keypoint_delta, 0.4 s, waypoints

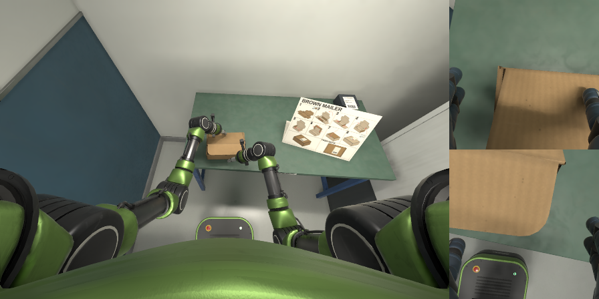R 97 818 385, 1 92 39, 97 -11 24, 126, tips 0 -75 145, 12 74 147, -12 74 147. L -70 822 549, -10 91 40, 99 10 3, 126, tips 0 75 146, 12 -74 147, -12 -74 147. Base. Head 0 62. Camera 937, 0 88 47, 100 0 0

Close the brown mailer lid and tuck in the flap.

R500500500t500500500i500500500m500500500 L500501501500500501500500501t500499500i500501500m500500500 B500500500
